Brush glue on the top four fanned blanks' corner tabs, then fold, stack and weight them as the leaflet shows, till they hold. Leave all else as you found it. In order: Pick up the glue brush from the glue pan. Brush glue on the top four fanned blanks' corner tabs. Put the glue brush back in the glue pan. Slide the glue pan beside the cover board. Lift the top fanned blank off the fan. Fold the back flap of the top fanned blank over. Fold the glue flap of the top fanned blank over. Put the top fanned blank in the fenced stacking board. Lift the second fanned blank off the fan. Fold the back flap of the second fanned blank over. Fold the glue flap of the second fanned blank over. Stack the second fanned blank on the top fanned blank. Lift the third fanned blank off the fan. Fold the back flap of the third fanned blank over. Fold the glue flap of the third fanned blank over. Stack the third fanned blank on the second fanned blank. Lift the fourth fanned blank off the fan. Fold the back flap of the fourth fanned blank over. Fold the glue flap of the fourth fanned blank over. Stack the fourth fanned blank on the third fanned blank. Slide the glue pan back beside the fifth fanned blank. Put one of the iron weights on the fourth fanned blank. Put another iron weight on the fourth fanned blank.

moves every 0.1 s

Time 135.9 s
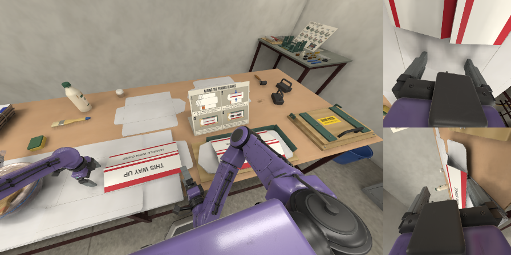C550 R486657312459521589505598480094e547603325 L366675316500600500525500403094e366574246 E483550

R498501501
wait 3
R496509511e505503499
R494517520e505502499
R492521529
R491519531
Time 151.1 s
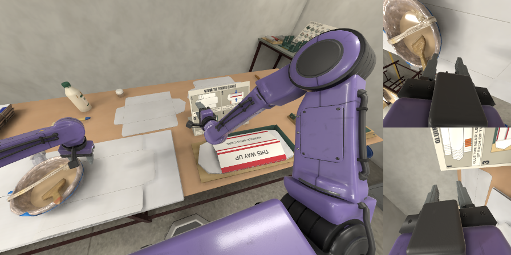C550 R504611381472521594506598480045e556527312 L374635317466594492591535524046e372550248 E483550

hold
hold
hold
E491499
E467497
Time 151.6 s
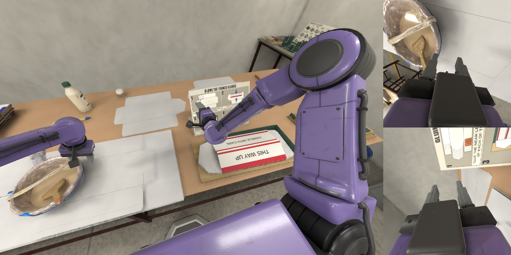C550 R503611381471521594506598480045e556526312 L374635317466594491591535524046e372550248 E483550

E433492
E403489
E389487
E397488
E426491
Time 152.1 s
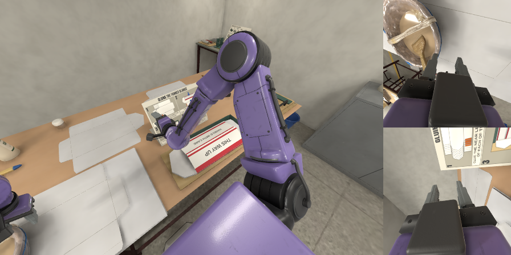C547 R442612371435521573514598485045e519527330 L351636259473594478572535560046e378550195 E458547

hold
hold
hold
hold
hold
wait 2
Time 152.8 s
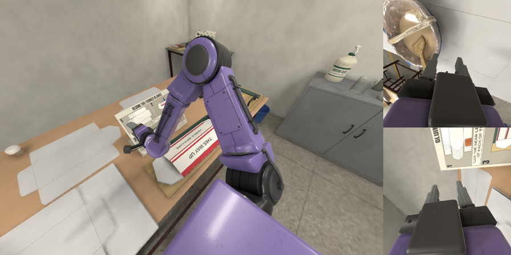C546 R423612361425521563516598487045e504528332 L349636237477594475563535570046e385551178 E450546

B500500502
B500500507
B500500515
B500500524
B500500531
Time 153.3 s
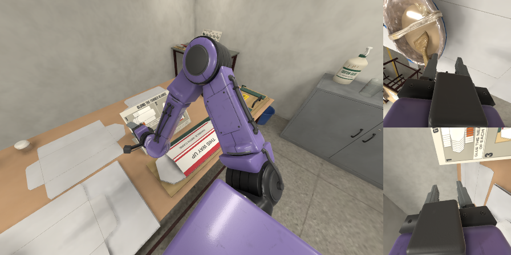C546 R423612361425521563516598487045e506528332 L349636237476594475563535570046e384551179 E450546

R499500499 L500500498 B500500538
R499500499 B500500544
R499500499 B500500551
L500500499 B500500557
B500500564
